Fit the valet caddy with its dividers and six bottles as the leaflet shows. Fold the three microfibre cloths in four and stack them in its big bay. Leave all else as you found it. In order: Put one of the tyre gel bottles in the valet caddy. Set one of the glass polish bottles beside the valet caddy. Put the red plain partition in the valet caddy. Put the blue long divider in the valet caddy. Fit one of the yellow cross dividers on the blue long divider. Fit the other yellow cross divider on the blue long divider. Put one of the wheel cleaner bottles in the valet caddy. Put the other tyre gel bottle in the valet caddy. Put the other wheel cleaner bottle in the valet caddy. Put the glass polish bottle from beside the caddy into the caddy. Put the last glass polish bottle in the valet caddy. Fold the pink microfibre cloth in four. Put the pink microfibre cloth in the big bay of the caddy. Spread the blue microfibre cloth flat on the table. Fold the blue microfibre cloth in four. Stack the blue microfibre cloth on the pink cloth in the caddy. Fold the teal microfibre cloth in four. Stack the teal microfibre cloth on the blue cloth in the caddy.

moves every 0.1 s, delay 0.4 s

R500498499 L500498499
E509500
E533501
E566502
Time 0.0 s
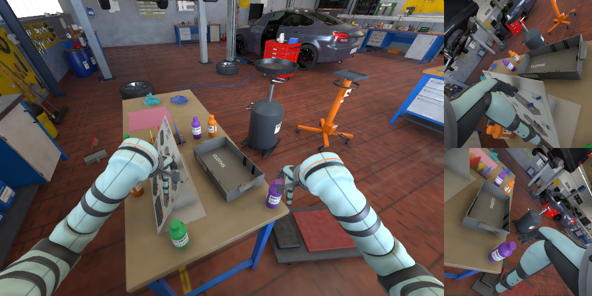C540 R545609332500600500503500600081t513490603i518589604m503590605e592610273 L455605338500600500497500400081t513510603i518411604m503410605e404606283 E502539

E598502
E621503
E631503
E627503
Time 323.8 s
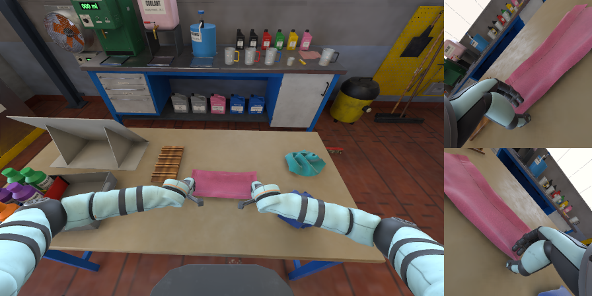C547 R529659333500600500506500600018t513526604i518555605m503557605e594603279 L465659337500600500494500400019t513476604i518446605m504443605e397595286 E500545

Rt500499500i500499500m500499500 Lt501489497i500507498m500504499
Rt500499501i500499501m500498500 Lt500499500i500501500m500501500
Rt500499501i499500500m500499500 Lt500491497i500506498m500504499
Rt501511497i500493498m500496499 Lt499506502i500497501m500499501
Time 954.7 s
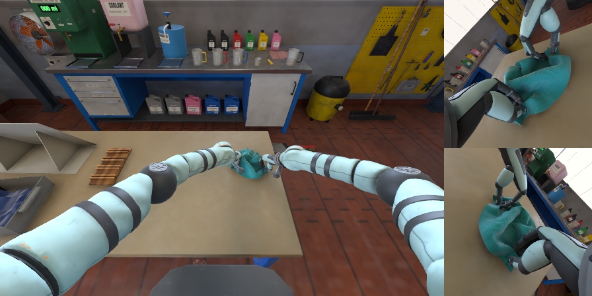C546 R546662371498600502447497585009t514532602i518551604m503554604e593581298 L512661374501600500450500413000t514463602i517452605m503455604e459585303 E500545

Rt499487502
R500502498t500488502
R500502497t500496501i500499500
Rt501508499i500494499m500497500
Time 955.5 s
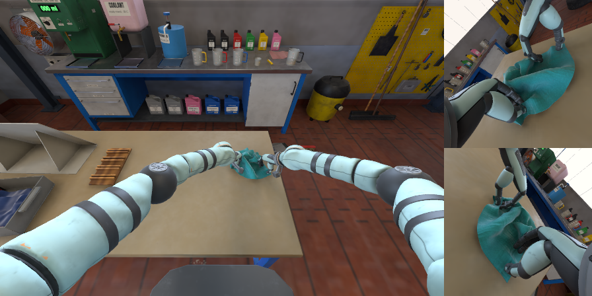C546 R546661371499600502447498585030t512519604i518561605m503562605e594580298 L512661374500600500450500413000t514463602i517452605m503455604e459584303 E500545

Rt501510496i500491497m500496500
R499500499t500504499i500494499m500500501
R499501499t499500501i500496500m500501502
Rt499496503i500498501m500502502
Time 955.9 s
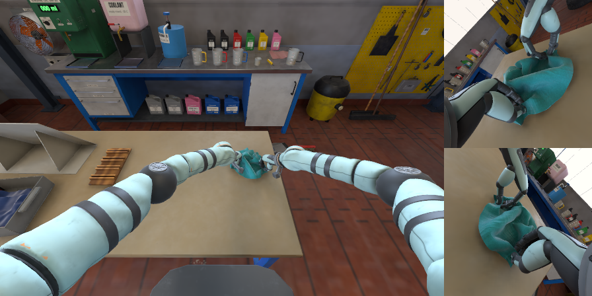C546 R546662370498600502447498585000t514539599i517550602m503551602e593581297 L512661374500600500450500413000t514463602i517452605m503455604e458584303 E500545

hold
Rt499494502i500501500m500502501
Rt499490502i500504501m500503501
Rt499489503i500505502m500504502
Rt499488503i500505502
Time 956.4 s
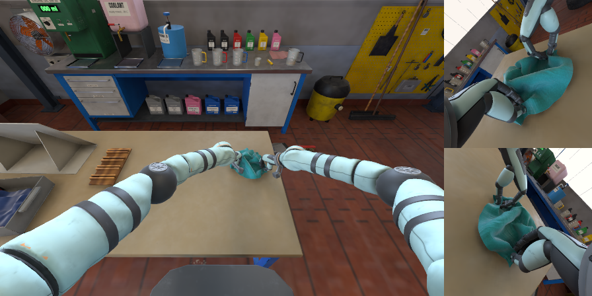C546 R546662371498600502447497585001t514537601i517550604m503550604e593581298 L512661374500600500450500413000t514463602i517452605m503455604e459585303 E500545

Rt500489503i500505502m500504502
R499502498t500494502i500501501m500501501
Rm500500501
R500502498t500500501i501497500m500497500
Rt501509498i500493498m500497499
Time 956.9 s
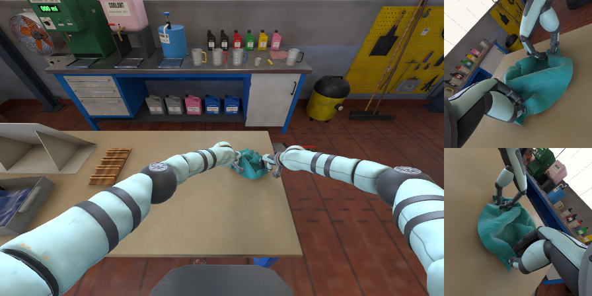C546 R546661371498600502447497585009t513530603i517552605m503552605e593581298 L512661374500600500450500413000t514463602i517452605m503455604e459585303 E500545

Rt502519493i500486495m500493497
Rt503522491i499486494m500493497
R499500499t503522489i499485493m500492497
Rt503522488
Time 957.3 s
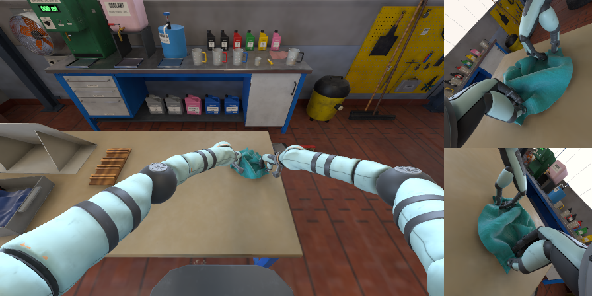C546 R546661371498600502447497585012t512528604i517552606m504553605e593580298 L512661374500600500450500413000t514463602i517452605m503455604e459585303 E500545

R499501499t504527483i499481490m501492496
Rt505529482i499479489m501492496
hold
Rm500492496
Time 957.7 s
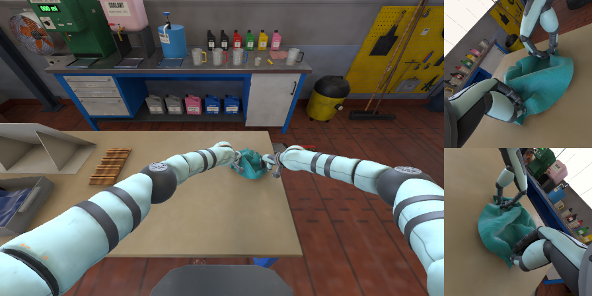C546 R546661371498600502447497585000t513536602i517546604m503546603e593581297 L512661374500600500450500413000t514463602i517452605m503455604e459584303 E500545

R499502499i499478489
Rt505529482m500491496
hold
R500501498t505530481i499478488
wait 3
R499502499
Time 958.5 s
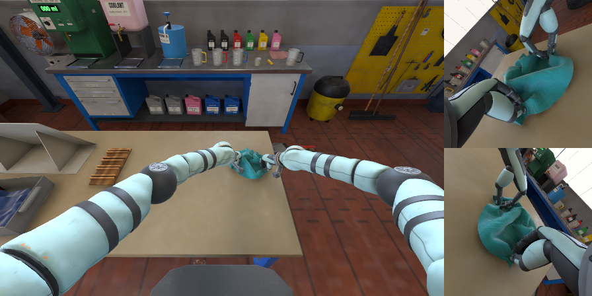C546 R546661371498600502447497585000t513536602i517546604m504545603e593581298 L512661374500600500450500413000t514463602i517452605m503455604e459585303 E500545

hold
hold
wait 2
R499496499499502499500 L497493499500499500500
R498490499499503499500 L495487499500497500500
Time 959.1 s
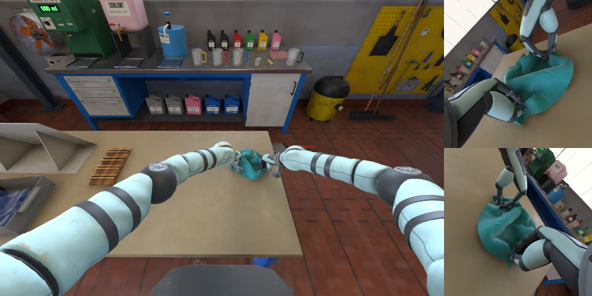C546 R546661371498600502447497585000t513536602i517546604m504545603e593581298 L512661374500600500450500413000t514463602i517452605m503455604e459585303 E500545

R497483500500504499500t505530481m500492496 L493481498500496500500
R495478499499505499500i499477488 L491477497500495500500
R495476499499505499500 L490476497500495500500
R495475500499506499500t505530481 L490475498500495500500
R494475501499506499500m502493496 L489475499499494500500
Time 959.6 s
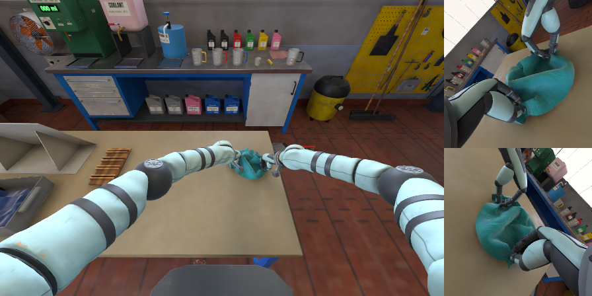C546 R546659370499600501449498586000t513537602i517546604m504544603e594579297 L511658374500600500453500412000t514463602i517452605m503455604e452581306 E500545

R493476502500506500500i499476487 L488476500499494500500e486483507
R492476503500506500500t505531481 L488477500500495500500
R491476503500506500500 L487477500500495500500
R491476502500505500500m500492496 L487476499499495500500
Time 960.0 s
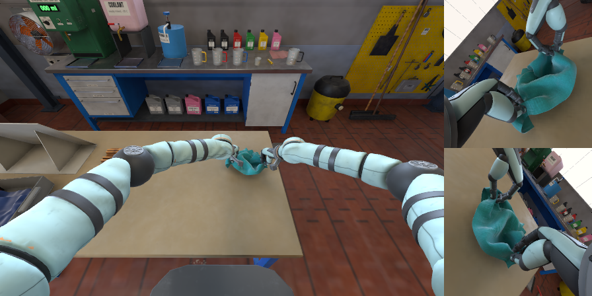C546 R544650371500600500456500590000t513537602i517546605m502543603e596575297 L508649374500600501459501409000t514463602i517452605m503455603e445576309 E500545

R492476502500505500500 L487476499499495500500
R492477502500506500500i498475486 L487477500500495500500
R492477503500506500500t505531480 L488477501500495500500
R491477503500506499500 L488477501500495500500
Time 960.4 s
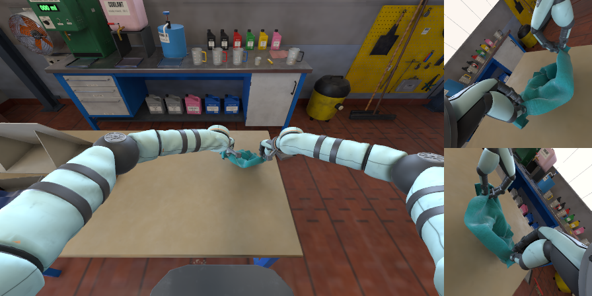C547 R541640372500600500465500594000t513538603i517546605m504543603e596571299 L503639374500600500467500405000t514463602i517452605m503455603e437569312 E500545

R491476503500506499500 L487477500500495500500
R491477502500506500500e492488507 L487477500500495500500
R491477502500505500500e493487506 L487477501500495500500
R491476502500504500500e492488507 L486477501500496500500
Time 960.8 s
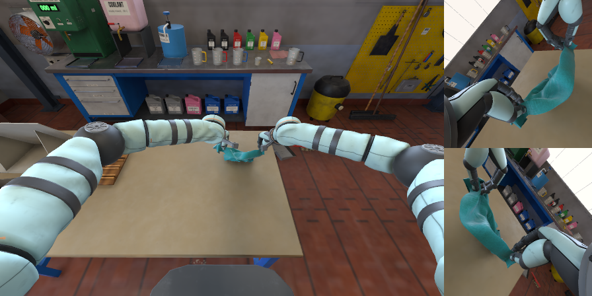C546 R538630374500600499473501596000t514538603i518547605m503542603e595567301 L497629375500600500475500403000t514463602i517452605m503455603e431563313 E500545

R490478502500504500500e491490507 L486478501500496500500
R489478503500504500500 L486477502500496500500
R490477503500504500500 L486477503500496500500
R490477502501504500500 L486478503500496500500e494485499
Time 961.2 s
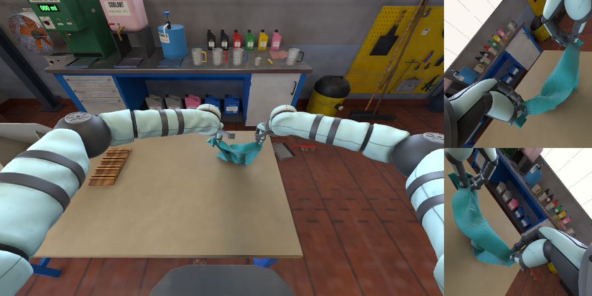C546 R535621376501600499481501598000t514538603i518547605m503542603e593561303 L492620376500600500482500402000t514463602i517452605m503456603e426557313 E500545

R489478502501504500500 L487478502499497500500
R489478502500504500500 L486478501499497500500
R490477503500504499500 L486478502500496500500
R490477503500504499500 L486478503500496501500
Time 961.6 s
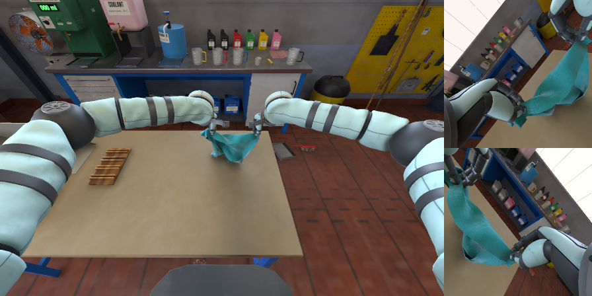C546 R530610377500600499488501599000t514538603i518547605m503542603e589555306 L485609377500600500489500401000t514463602i517452605m503456603e421549312 E500545

R489478502500503500500 L487478502500496501500
R491480502500503500500 L488480502500497500500
R492483501500503500500 L489483501500497500500i499524487
R494486501501502500500 L491486501
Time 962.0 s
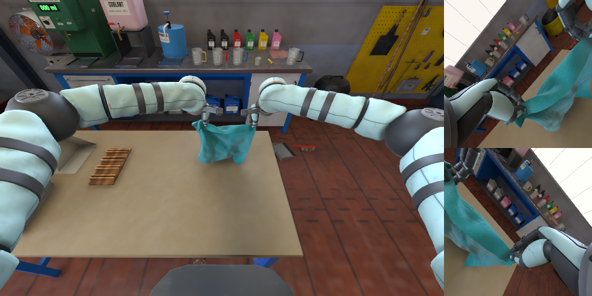C546 R526601379501600500494500600000t514538603i518547605m503542603e585551308 L480601379501600500494500400000t514463602i517451605m503456603e418545312 E500545

R496489500501502500500 L494489500500498500500
R498494499
hold
hold
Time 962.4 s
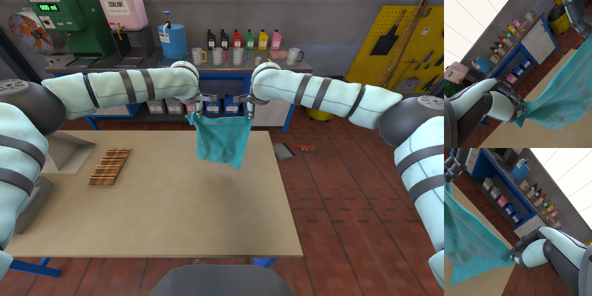C546 R522593380501600499499501600000t514538603i518547605m503542603e580547310 L475592380500600500499500400000t514463602i517451605m503456603e415540310 E500545

hold
L500498499
hold
hold
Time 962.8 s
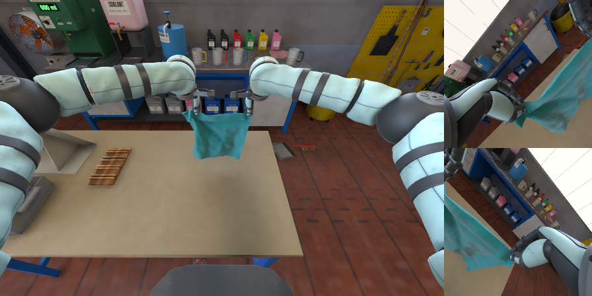C546 R521591381501600500500500600000t514538603i518547605m503542603e579545310 L473590380500600500501500400000t514463602i517451605m503456603e415539310 E500545

hold
hold
hold
R501498499 L500499499
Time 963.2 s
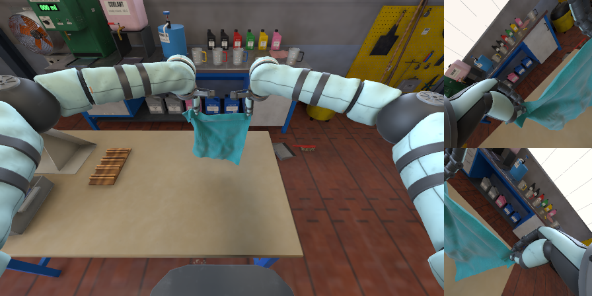C546 R520591381501600500500500600000t514538603i518547605m503542603e579545310 L473590381500600500501500400000t514463602i517451605m503456603e415539310 E500545

hold
hold
hold
hold
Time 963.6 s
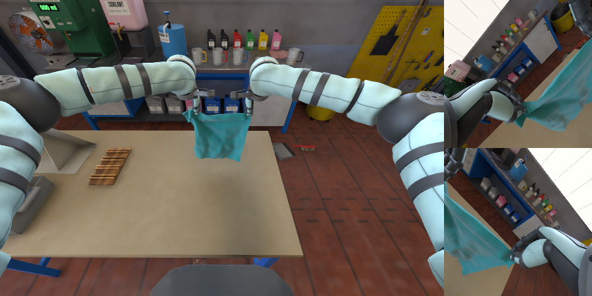C546 R521591381501600500500500600000t514538603i518547605m503542603e579545310 L473590381500600500501500400000t514463602i517451605m503456603e415539310 E500545

hold
hold
hold
hold
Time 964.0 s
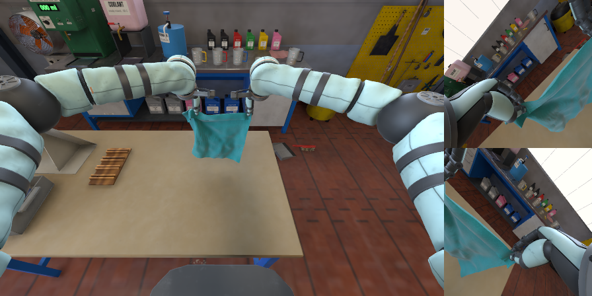C546 R521591381501600500500500600000t514538603i518547605m503542603e579545310 L473590381500600500501500400000t514463602i517451605m503456603e415539310 E500545

hold
hold
hold
hold
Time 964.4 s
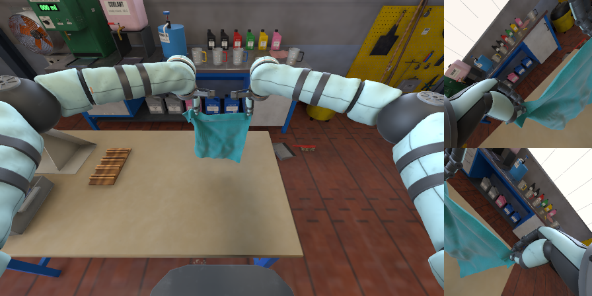C546 R521591381501600500500500600000t514538603i518547605m503542603e579545310 L473590381500600500501500400000t514463602i517451605m503456603e415539310 E500545

hold
hold
hold
hold
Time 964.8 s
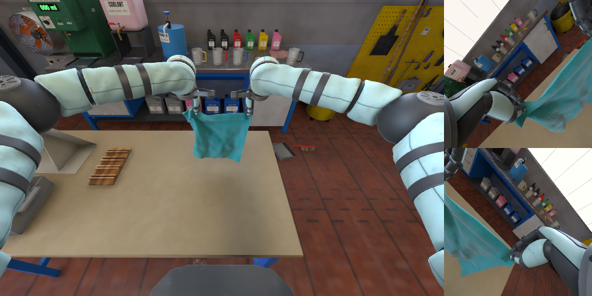C546 R521591381501600500500500600000t514538603i518547605m503542603e579545310 L473590381500600500501500400000t514463602i517451605m503456603e415539310 E500545

hold
hold
hold
hold
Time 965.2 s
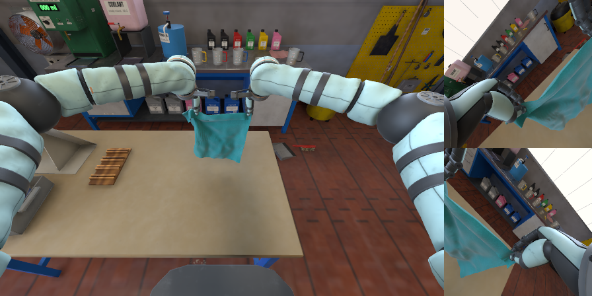C546 R521591381501600500500500600000t514538603i518547605m503542603e579545310 L473590381500600500501500400000t514463602i517451605m503456603e415539310 E500545

hold
hold
hold
hold
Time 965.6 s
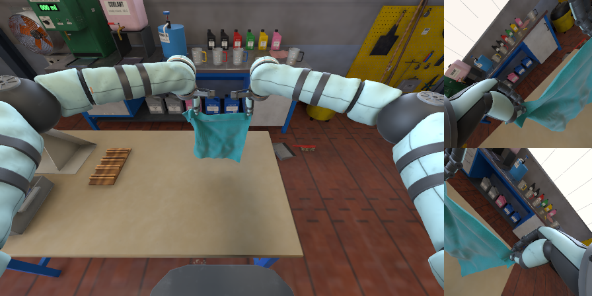C546 R521591381501600500500500600000t514538603i518547605m503542603e579545310 L473590381500600500501500400000t514463602i517451605m503456603e415539310 E500545

hold
hold
hold
hold
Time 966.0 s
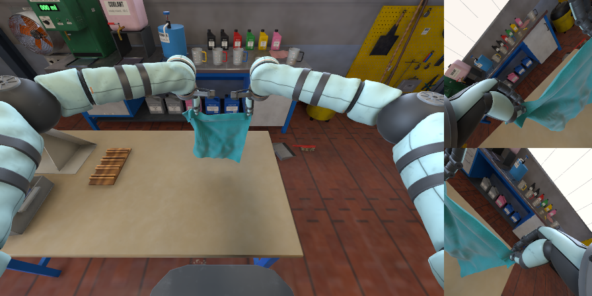C546 R521591381501600500500500600000t514538603i518547605m503542603e579545310 L473590381500600500501500400000t514463602i517451605m503456603e415539310 E500545

R501499499 L501499500
R503499505 L502500505
R504500512500499501500 L503502512501501500500
R505503517 L505505517
R505506519 L505507520
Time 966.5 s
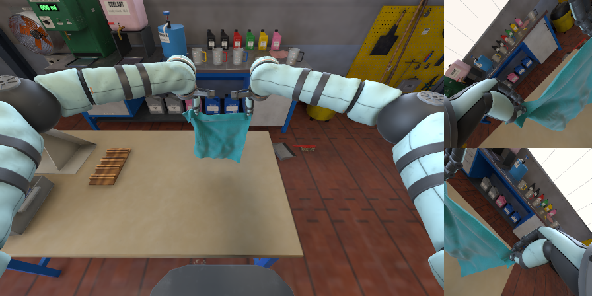C546 R521591381501600500500500600000t514538603i518547605m503542603e579545310 L473590381500600500501500400000t514463602i517451605m503456603e415539310 E500545

R504508518 L504509519
R504509515 L503509514
R502508505 L501507505
R500507493 L500507493
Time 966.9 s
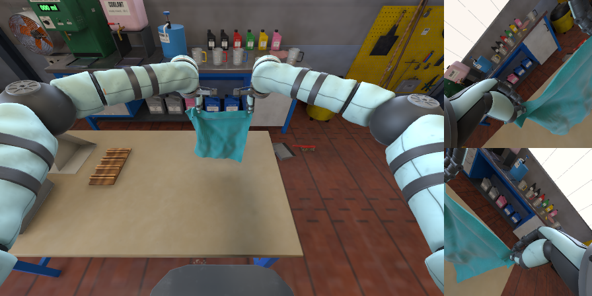C546 R523593388500600499499501600000t514538603i518547605m503542603e576548312 L475593389500600500500500400000t514463602i517451605m503456603e421543312 E500545

R499509475 L500510475
R500513460e527501491 L499513460
R500518451 L500517452
R500522449 L500522449e478500493
